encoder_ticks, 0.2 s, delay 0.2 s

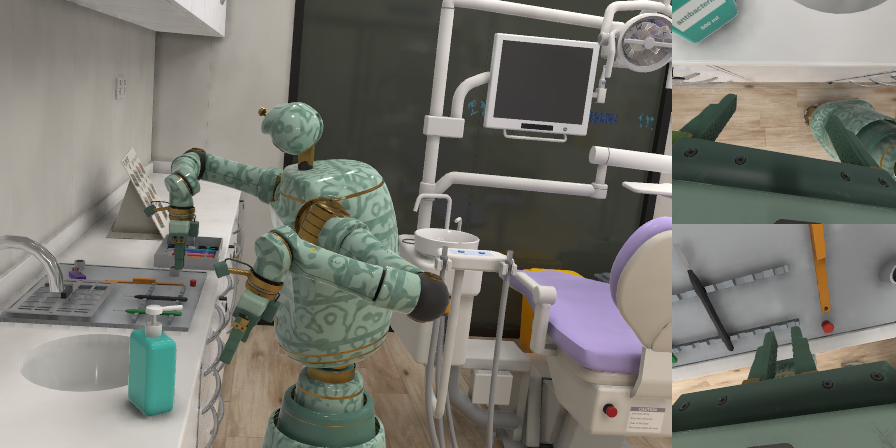R joints 112 37 -96 125 130 -105 128, 402 -124 87, -1 -1 -100, -14 -99 1, 19. L joints -54 56 79 139 121 -102 28, 304 445 82, 32 -11 -94, -34 -94 0, 110. Torso joints 233. Base. Camera 450 1788 600, -23 -95 -19, -97 21 9
3328,2472,960,3473,3526,858,3506,19,1429,2683,2942,3629,3420,884,2363,110,233,0,0,2048

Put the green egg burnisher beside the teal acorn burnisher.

3321,2242,969,3293,3526,878,3546,19,1429,2681,2946,3630,3425,882,2362,110,232,0,0,2048
